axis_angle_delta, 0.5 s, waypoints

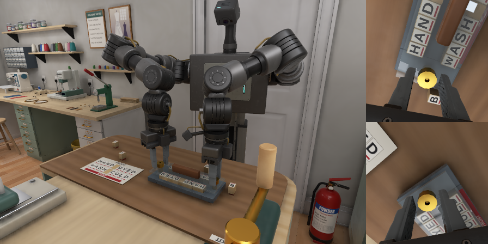R 536 -183 65, 0 0 -100, -78 63 0, 34. L 593 13 67, 0 0 -100, -99 16 0, 34. Base. Camera 1186 87 433, -92 -26 -30, -27 96 -2

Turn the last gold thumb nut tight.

right position: 0.0 0.0 0.1; rotation: 0.00 0.01 1.00 69.1
left position: 0.0 -0.1 0.0; rotation: 0.00 0.00 1.00 68.9
base: 0.0 0.0 0.0
